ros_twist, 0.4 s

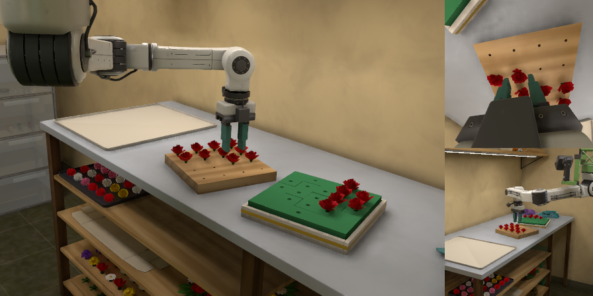R 842 55 84, 0 0 -100, -96 27 0, 38. Base. Camera 9 -755 484, 66 67 -33, 73 -69 4

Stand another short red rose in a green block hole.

twist: {linear: {x: 0.001, y: 0.001, z: -0.067}, angular: {x: 0.00, y: 0.00, z: 0.00}}
gripper: {position: 0.035}
cmd_vel: {linear: {x: 0.000, y: 0.000}, angular: {z: 0.000}}
